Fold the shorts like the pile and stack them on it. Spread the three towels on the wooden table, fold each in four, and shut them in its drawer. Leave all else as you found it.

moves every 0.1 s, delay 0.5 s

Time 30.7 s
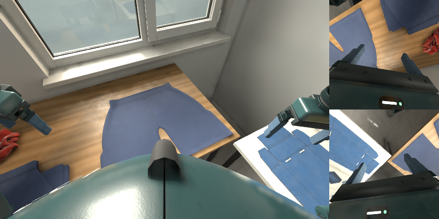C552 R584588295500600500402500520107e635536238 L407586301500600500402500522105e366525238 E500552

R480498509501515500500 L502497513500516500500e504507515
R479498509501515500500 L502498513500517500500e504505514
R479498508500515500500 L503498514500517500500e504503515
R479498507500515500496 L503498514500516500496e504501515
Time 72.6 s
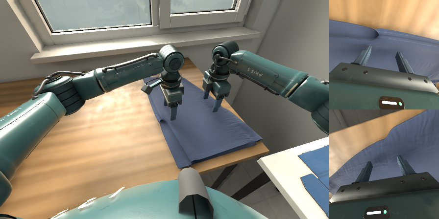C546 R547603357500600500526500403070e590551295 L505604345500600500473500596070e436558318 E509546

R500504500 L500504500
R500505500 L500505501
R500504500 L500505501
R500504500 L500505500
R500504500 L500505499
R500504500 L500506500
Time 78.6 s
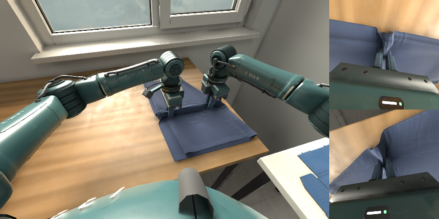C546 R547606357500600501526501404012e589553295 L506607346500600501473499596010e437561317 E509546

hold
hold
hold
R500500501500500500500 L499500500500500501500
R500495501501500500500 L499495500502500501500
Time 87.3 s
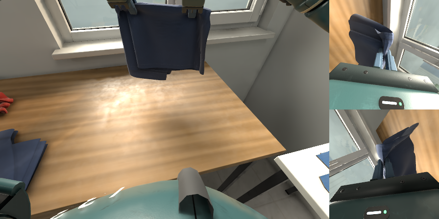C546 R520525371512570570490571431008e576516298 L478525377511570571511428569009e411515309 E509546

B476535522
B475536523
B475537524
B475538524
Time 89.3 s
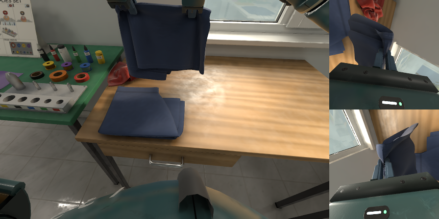C546 R520525371512570571490571431008e576516298 L478525377511570571511428569009e411515309 E509546

B497504502
hold
hold
hold
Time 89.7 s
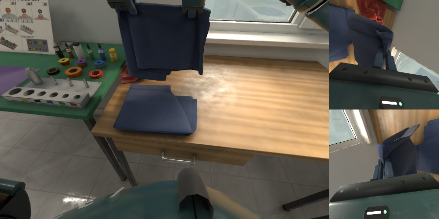C546 R520525371512570570490571431008e575516298 L478525377511570571511428569009e410515308 E509546

hold
hold
hold
hold
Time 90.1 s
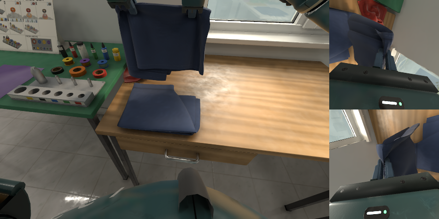C546 R520525371512570571490571431008e574516298 L478525377511570571511428569009e409515308 E509546

hold
hold
hold
R502500515501500500500 L502500515501500500500
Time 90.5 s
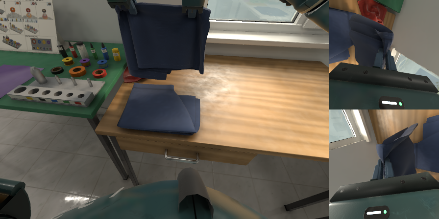C546 R520525371512570570490571431008e574516298 L478525377511570571511428569009e409515308 E509546

R505501530502500500500 L504501530502500500500
R506503533503499499500 L505504533502500499500
R504503529503499499500 L505503529503499499500
R503503523503499500500 L504503523504499500500
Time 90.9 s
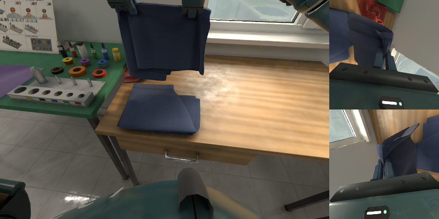C546 R520525371512570570490571431008e574516298 L478525377511570571511428569009e409515308 E509546

R503504518503499500500 L503505518503500500500
R502507513 L502508513
R501511509 L501510509
R501515507 L501514507
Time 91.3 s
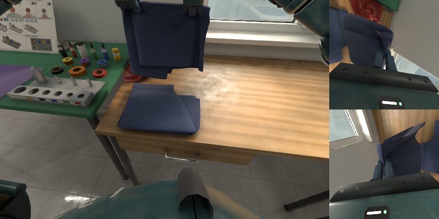C546 R522526382512568572490573433008e570517299 L480526388511568572510427568009e414516310 E509546

R501517506 L501517506
R501519505 L500519504
R500519502 L500518502e496506500
R500518499 L500517499501500500500e494505499
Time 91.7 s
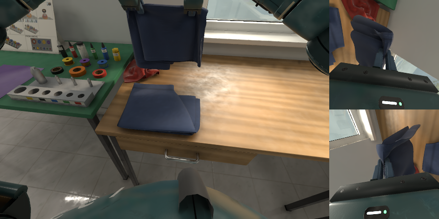C546 R523529390511566574491575435008e567519300 L481529396511566574510425566009e418518313 E509546

R500516496500499500500 L499516496e492506498
R499516492 L499516493501500499500
R498517489 L498517489
R498517486500499500500 L498516486501500500500
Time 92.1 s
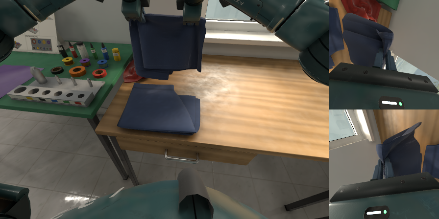C546 R523537392511566574490575435008e568523301 L481537398511566574510425566009e418521314 E509546

R497517483 L497516484
R498516481500499500500 L497516481501500500500
R497517479 L497516479
R497516478 L497517478501499500500
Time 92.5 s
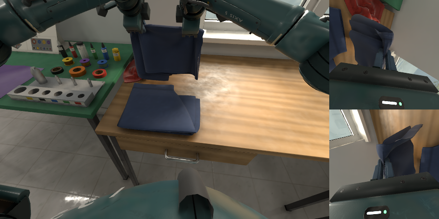C546 R523544390510566574491575435008e571527301 L481544396511565575509424565009e415524313 E509546

R497517477500499500500 L496517477
R496517476 L496516476501500500500
R497517476 L496516476
R496516477500499500500 L497517477501500500500
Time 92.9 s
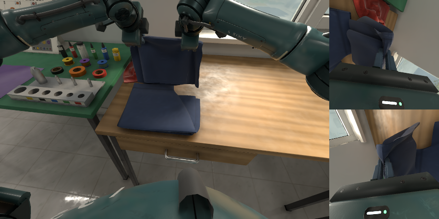C546 R522552382509566575492575435008e577532300 L480552388511564576509423563009e409528311 E509546

R497517477e507505497 L497517478e489504493
R497517479 L497516479501500500500
R497515480500499499500 L497515480
R497516481499498499500 L497517482501500500500
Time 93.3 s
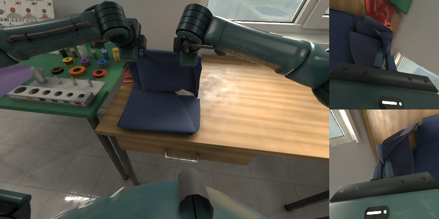C546 R520559372508566575492575435008e582536299 L478559378511563577509422563009e403531308 E509546

R497517482499498500500 L497517483502500500500
R498516483e505516497 L497516483
R498516483499498500500e503520497 L498516482501500500500
R497516483e502520497 L497516482502500500500
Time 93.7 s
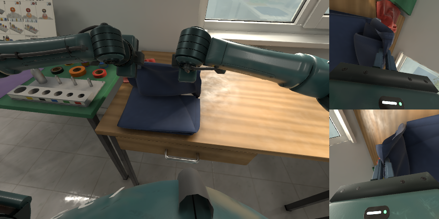C546 R519566362508565575493576435008e585539298 L477566368511562578509422561009e399534305 E509546

R497516482500498500500e501522496 L497516483
R497516482500498500500e501522495 L498516483501500500500
R498516483e501521495 L498517482502499500500
R497516483500498500500e500519495 L497516483
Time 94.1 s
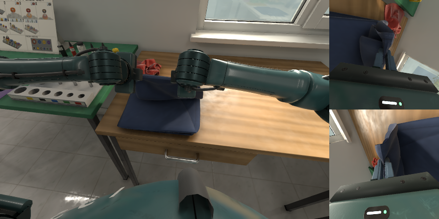C546 R517574354506566575495575434008e587545297 L476574360512561579509420560009e396538303 E509546

R497516482e501520494 L497516483501500500500
R497516483499498500500e501521493 L497516483502500500500
R497515483499498500500e500519493 L497516483
R498515483500498499500e500517493 L498516482501500500500
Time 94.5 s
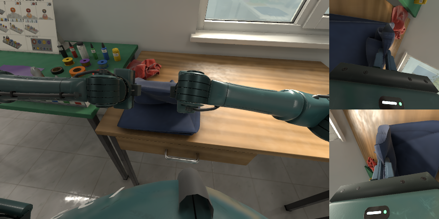C546 R516581346504567574497575433008e588554295 L475581352512559580509419558009e394541302 E509546

R498516483500498499500e500517493 L498515482502500500500
R497516483499498500500e500517492 L497515483
R497514484499498500500e500515492 L498514484501500499500
R499509489 L499509490
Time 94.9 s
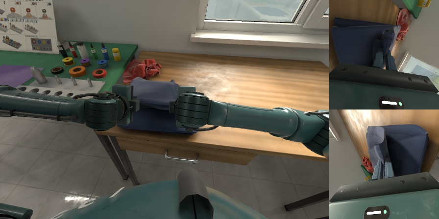C546 R515588339501567574498574433008e588563293 L473588344512556582508417556009e393546300 E509546

L499504496
hold
L500500500
hold
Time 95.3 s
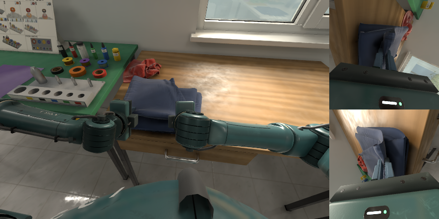C546 R514595331499568574501574432008e588571289 L472595337512555583508416554009e392551299 E509546

R499501497 L500500498
R499502495 L499501495
R499502494 L499502495
R499502496500500500505
R499501498 L500500499
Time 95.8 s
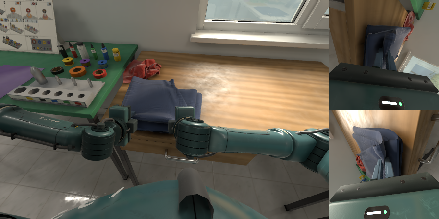C546 R514597330499567574501574433008e588573288 L472597335512554583507416554009e392553298 E509546

R500499500499500500505 L500499500500500501514
R500498502 L500498501501500500509
R500499503500500500509 L500497502501500500513
R500497504 L500499501
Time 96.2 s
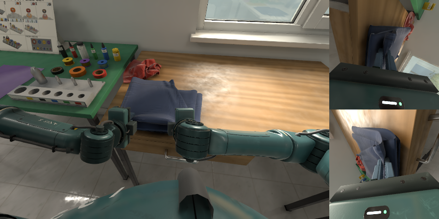C546 R514597328499567574501574433011e588574288 L472597334512554583507416554009e392553298 E509546

R500498502499500500510 L501497502499500500514
R500497503500500500500 L500497502
R500499501 L500499500
R500499501 L500499500500500500500
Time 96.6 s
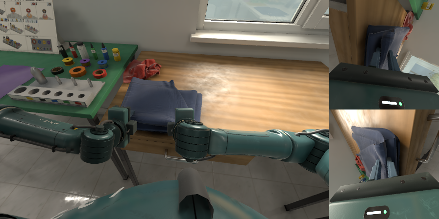C546 R513597328499567574501574433022e588574288 L472597334512554583508416553019e392553298 E509546

hold
hold
B499500500
B491500500
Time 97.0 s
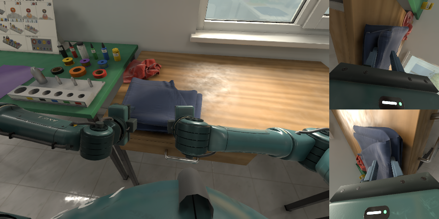C546 R513596329499567574501574433036e588573288 L472595335512554583508416554036e392552298 E509546

B477500500
B468500500
B470500501
B483500501
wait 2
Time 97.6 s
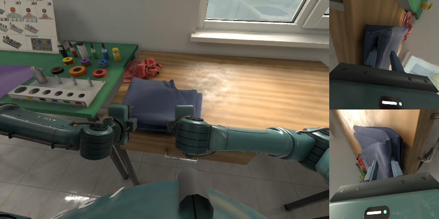C547 R513596329499567574501574433036e587573286 L472595335512554583508416553036e391552296 E509546

R500500501
hold
hold
hold
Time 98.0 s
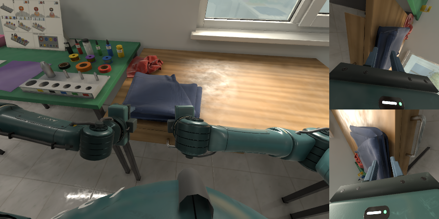C546 R514595330499567574501574433036e588573289 L472595335512554583508416553037e392552299 E509546

R500498500 L500498500
R500494500e500494500 L500494500e500494500
R500489500e500488500 L500488500e500488500
R500484500e500483500 L500484500e500483500
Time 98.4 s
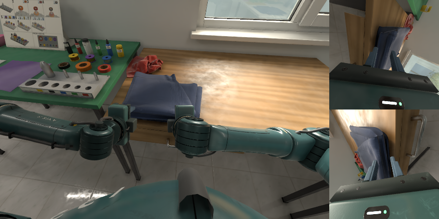C546 R513595329499567574501574433036e588573288 L472595335512554583508416554037e392552298 E509546

R500479500e500480500 L500480500e500480500
R500474500e499478501 L500475500e500477500
R500476500e499478501 L500476500e500478500
R500479500e500480500 L500479500e500480500
R500481500e500480500 L500480500e500481500
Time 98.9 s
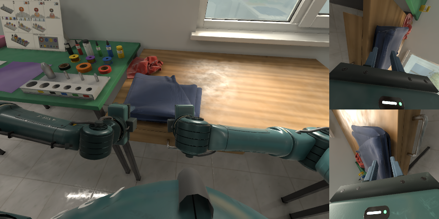C546 R513595329499567574501574433036e588573288 L472595335512554583508416554037e392552298 E509546

R500480500e500480500 L500480500e500481500
R500481500e500481500 L500481500e500481500
R500482500e500482499 L500483500e500481500
R500481500e500481499 L500481500e500480500
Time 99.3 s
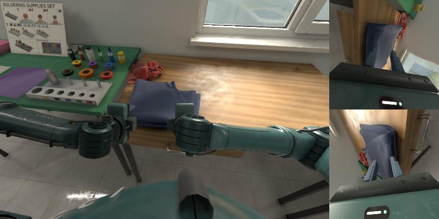C546 R513594329499567574501574433036e587572289 L472593335512554583508416553037e392551299 E509546

R500479500e500479500 L500479500e500479500
R500479500e500479500 L500479499e500480500
R500480500e500479500 L500480500e500480500
R500479500e500479500 L500479500e500479500
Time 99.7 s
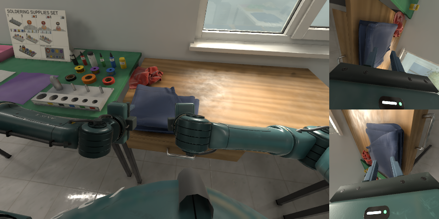C546 R514593329499567574501574433036e587572289 L472593335512554583508416554037e392551298 E509546

R500478500e500479500 L500478500e500478500
R500479500e500479500 L500479500e500479500
R500480500e500479500 L500480500e500480500
R500480500e500479500 L500480500e500480500
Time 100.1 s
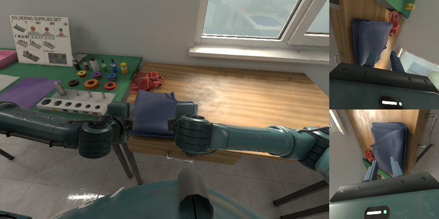C546 R514594329499567574501574433036e587573289 L472593335512554583508416554037e392551298 E509546

R500481500e500480500 L500481500e500480500
R500484500e500482499 L500484500e501482500
R500489500e501486498 L500489500e501486500
Re501492499 L500495500
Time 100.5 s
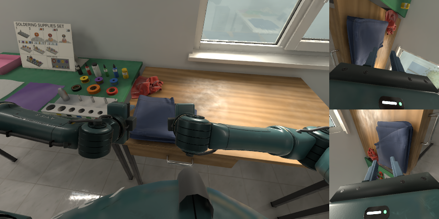C546 R513594329499567574501574433036e587573289 L472593335512554583508416554037e392551298 E509546

hold
hold
hold
hold
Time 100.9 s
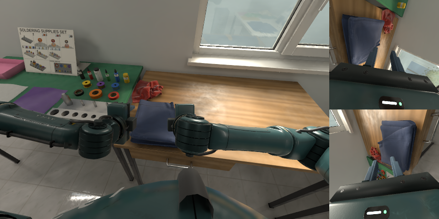C546 R513594329499567574501574433036e588573289 L472594335512554583508416554037e392552298 E509546

R510497499497498498500 L500498503499502503500
R521496497494495495500 L500496507499505507500
R529495495491493494500 L500494510499508510500
R534494494489492493500 L500494511498509511500
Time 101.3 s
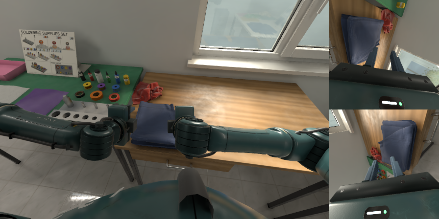C546 R513596329499567574501574433036e588573288 L472595335512554583508416554037e392552298 E509546

R536494493489491492500 L500494512497510512500
R536495492489491491500 L500495513497510513500
R535495491488492491500e527480486 L500496513498510513500
R534495491488492491500e524480486 L500497513498510512500
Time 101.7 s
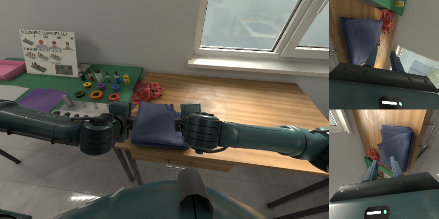C546 R520594328499572570508569428036e592571287 L472594337513556582517417554037e392551298 E509546

R533497491488491492500e522483484 L499497513498510512500
R533498491488491492500 L500498513498510513500
R532498491490490493500 L500498514498509513500
R530500491491489494500 L500499514498509512500
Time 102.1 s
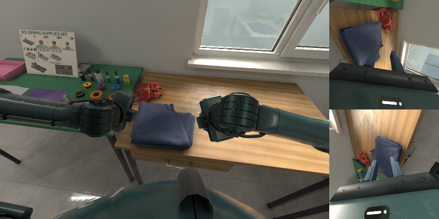C546 R535592325500583556526554420036e606564281 L472592342513561578540425553037e390545298 E509546

R528500490493487496500 L500500514498510512500
R527500489493485498500 L500500514498511512500
R526500487493485498500 L501500514498511511500
R526500486494485498500 L501502515498512510500e504488503
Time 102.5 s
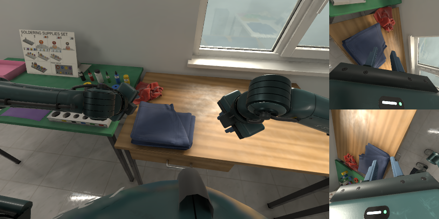C546 R552591320504592540546534418036e618555271 L471591349512567573564438546037e392539300 E509546

R525500485494485498500 L500502516498512510500e504489503
R524500484493485497500 L501502515498512510500
R523500483493485497500 L501504515498512511500
R523500482494485498500 L500504516498512511500
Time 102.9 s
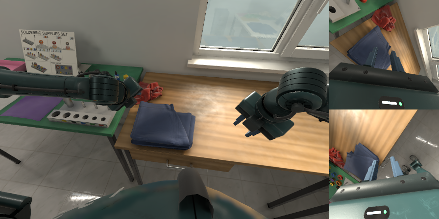C546 R563591316501595531562524425036e625552263 L472591355511571570579451537037e393536301 E509546

R522500480494485498500 L501504516498512510500
R522500479493485498500 L501505516498512510500
R521500479493485498500 L501506516498512511500
R520500479493485498500 L501506517498512511500
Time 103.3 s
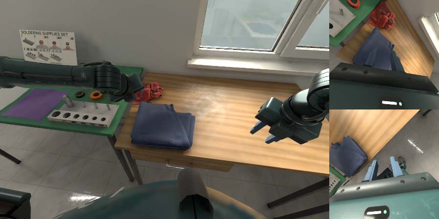C546 R573591309499598522578515440036e631549251 L472592362512575565591465523037e396533303 E509546

R519500478493484498500 L502507517498512510500
R518500478494485498500 L501508516499511510500
R513500482495488498500 L501506513499509508500
R509500488496492499500 L501504508499506505500
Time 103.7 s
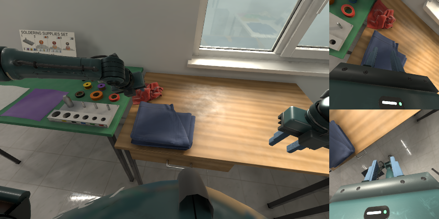C546 R583591300498599512591507458036e634545239 L472595369512579561598481506037e399530306 E509546

R504500494 L500502504500503503500
L500501501500501501500
R500500500500500499500
hold
